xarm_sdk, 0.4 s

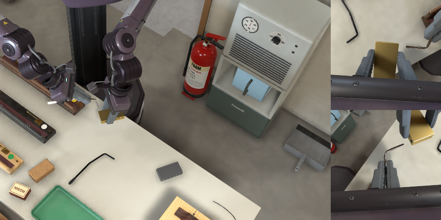R 534 -137 95, 20 65 -73, 95 -30 -1, 3. L 615 -86 105, 0 -26 -97, -100 -1 1, 40. Camera 1333 -270 1208, -51 27 -82, 32 94 11
right.set_servo_cartesian([534.1, -137.3, 94.8, -179.2, -42.9, 72.1])
right.set_gripper_position(27)
left.set_servo_cartesian([614.8, -86.4, 105.3, 179.6, -14.8, -89.3])
left.set_gripper_position(306)

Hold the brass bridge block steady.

right.set_servo_cartesian([545.7, -135.4, 97.0, -179.3, -42.9, 72.1])
right.set_gripper_position(0)
left.set_servo_cartesian([614.8, -86.0, 106.3, 179.6, -14.8, -89.3])
left.set_gripper_position(229)
